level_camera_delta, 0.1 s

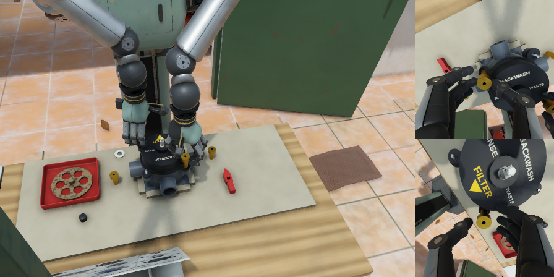R -177 775 735, -1 100 0, -13 0 -99, 44, tips 0 -32 145, 23 30 147, 0 30 147, -23 30 147. L -33 772 650, 0 100 1, -98 0 20, 23, tips 0 21 145, 23 -29 146, 0 -20 148, -23 -29 147. Base. Camera 930, 3 73 68, 100 -4 0

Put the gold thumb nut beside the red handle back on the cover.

R500500501500472500501t500500500i500501500m500500500r500500500 L500498500500552500485t500499499i500500500m500510497r500500500
